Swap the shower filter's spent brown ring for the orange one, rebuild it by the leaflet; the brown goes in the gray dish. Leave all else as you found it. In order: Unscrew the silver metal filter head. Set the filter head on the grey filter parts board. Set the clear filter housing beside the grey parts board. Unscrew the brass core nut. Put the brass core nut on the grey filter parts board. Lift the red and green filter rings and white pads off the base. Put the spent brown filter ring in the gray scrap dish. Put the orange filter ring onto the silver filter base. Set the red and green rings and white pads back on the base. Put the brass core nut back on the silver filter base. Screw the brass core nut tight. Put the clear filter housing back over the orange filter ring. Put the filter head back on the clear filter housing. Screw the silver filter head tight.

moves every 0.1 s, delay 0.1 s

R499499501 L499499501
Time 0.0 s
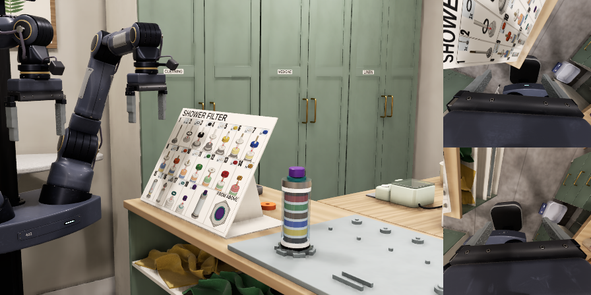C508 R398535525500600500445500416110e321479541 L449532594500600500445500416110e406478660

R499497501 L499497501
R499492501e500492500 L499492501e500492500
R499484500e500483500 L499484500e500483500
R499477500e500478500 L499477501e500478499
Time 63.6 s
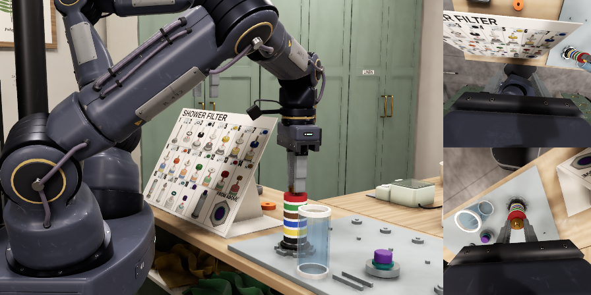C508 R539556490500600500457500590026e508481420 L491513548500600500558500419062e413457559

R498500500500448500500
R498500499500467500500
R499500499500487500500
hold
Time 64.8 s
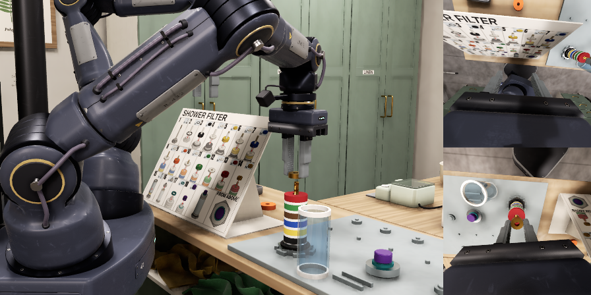C508 R539547490500600500438500579026e506478419 L491513548500600500558500419062e413457559

hold
hold
hold
R516501496500514500500
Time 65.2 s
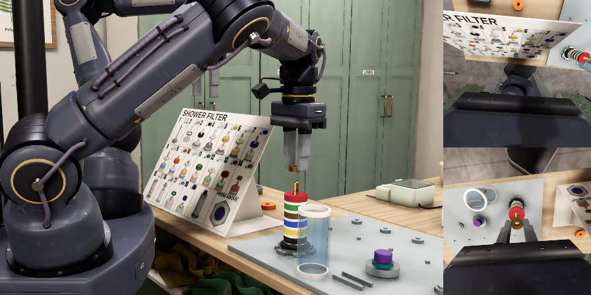C508 R539546490500600500443500582026e505478420 L491513548500600500558500419062e414457559

R533502493500530500500
R545504491500540500500
R551506490500546499500e512518516
R549514491500548499500
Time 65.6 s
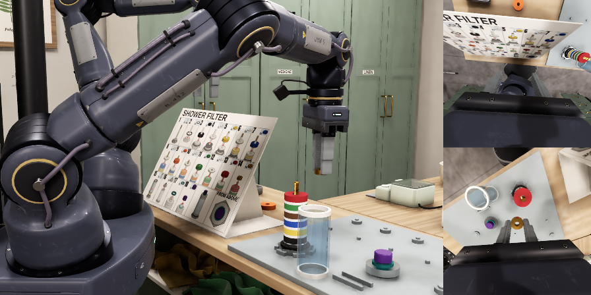C508 R557548487500600500495500600026e509483425 L491513548500600500558500419062e414457559

R543524492500548500500
R529537494500548500500
R515548496500548499500
R506554498500549499500
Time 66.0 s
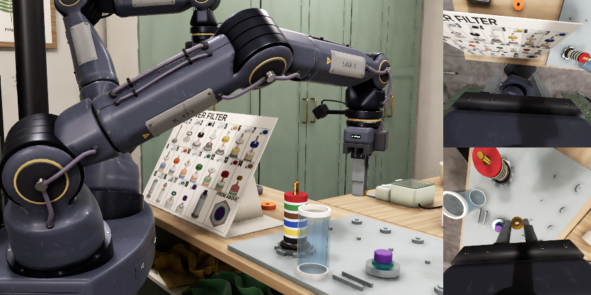C508 R570563485500600500562500579026e514492431 L491513548500600500558500419062e413458559

R501552499500546500500
R499546499500536500500
R498537499500523500500
R498525499500510500500
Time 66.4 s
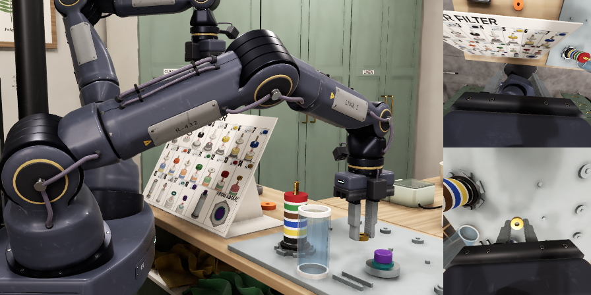C508 R571583485500600500593500537026e517499434 L491513548500600500558500419062e413458559

R499516498
R499507499
R499502499500500499500e502504498
hold
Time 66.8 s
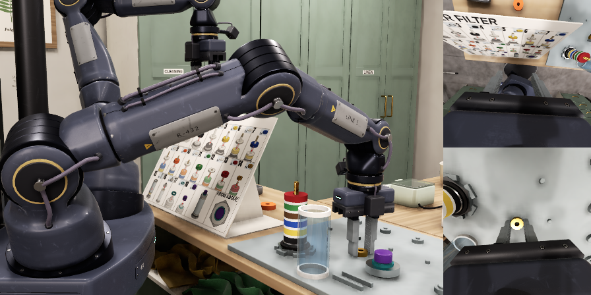C508 R571587485500600500594500535026e518501434 L491513548500600500558500419062e413458559

hold
R499500500500500500514
hold
hold
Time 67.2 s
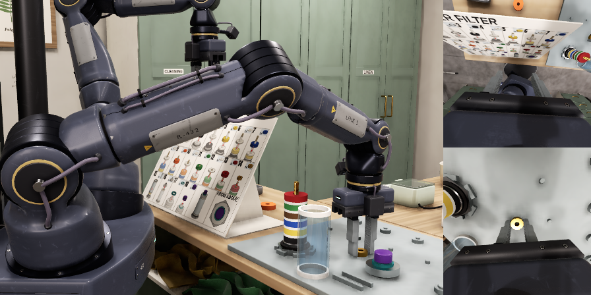C508 R571587485500600500594500535034e518502433 L491513548500600500558500419062e414458559

R499499499
hold
hold
hold
R499483499
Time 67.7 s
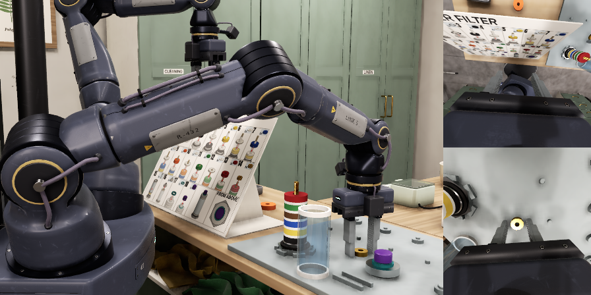C508 R571587485500600500594500535040e518501433 L491513548500600500558500419062e413458559

R499465499500502500522
R499452500500510500500
R498447500500519500500
R494446500500525500500
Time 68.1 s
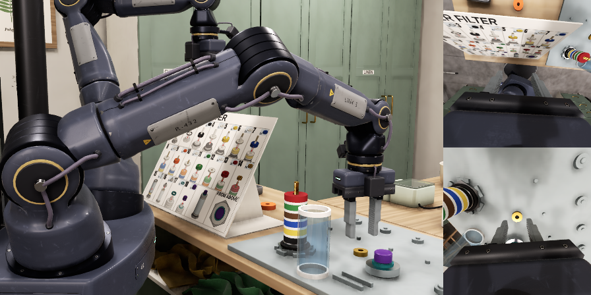C508 R571572485500600500597500525040e514493433 L491513548500600500558500419062e413458559

R487447501500527501500
R474456503500528501500
R462466505500528500500
R452477507500528500500
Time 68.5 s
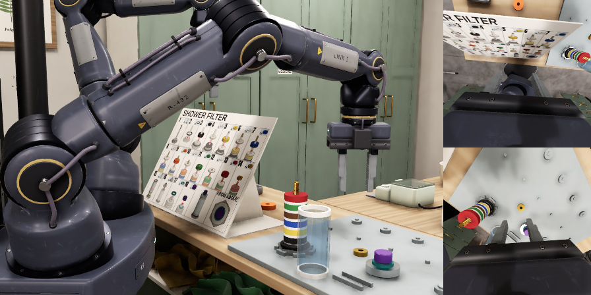C508 R563552486500600500599500485045e505479432 L491513548500600500558500419062e413458559

R449487507500528501500
R453504506500527501500e481479494
R460520505500526501500
R476533503500518501500
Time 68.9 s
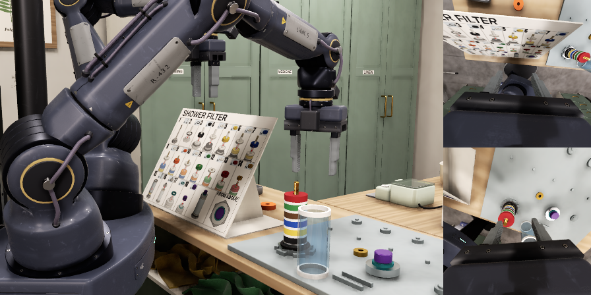C508 R543550489500600500585500447062e497469429 L491513548500600500558500419062e414457559

R490539501500510500500
R497533499
R499520499
R499509499
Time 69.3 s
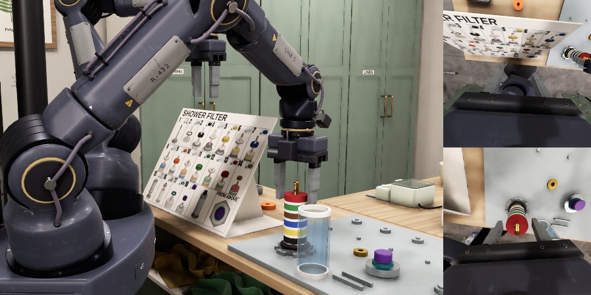C508 R539564490500600500577500436062e499471432 L491513548500600500558500419062e414458559

hold
R499500499
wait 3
R499499499500500500460
R499499499500500500460
R499499499501500500460
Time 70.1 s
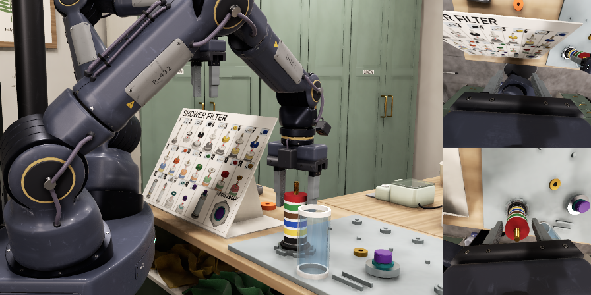C508 R539566490500600500577500436062e499472432 L491513548500600500558500419062e414458559

hold
R499499499500500500460
R499500499500500500490
R499500499500500500490
